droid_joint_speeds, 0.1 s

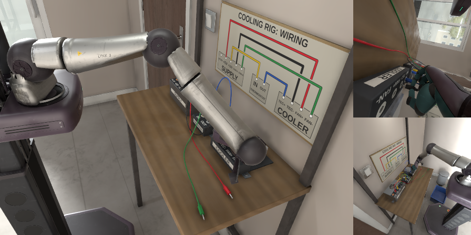R joints 17 83 -29 53 -97 -102 -34, 630 -97 75, 63 60 -50, -69 72 -1, 1, tips 17 35 106, 19 56 108, 7 45 62, -10 43 56, -22 42 51. Torso joints 817. Base. Camera 269 -743 660, 20 79 -58, 97 -25 0

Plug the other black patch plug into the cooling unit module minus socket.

[0.02, 0.08, 0.01, -0.09, 0.01, 0.02, 0.01, 1.00, 0.000, 0.016, -0.011, 0.003, -0.019, -0.015, 0.000, 0.000, 0.000, 0.000, 0.000, 0.000, 0.000, 0.000, 0.000, 0.000, 0.000, 0.000, 0.00]
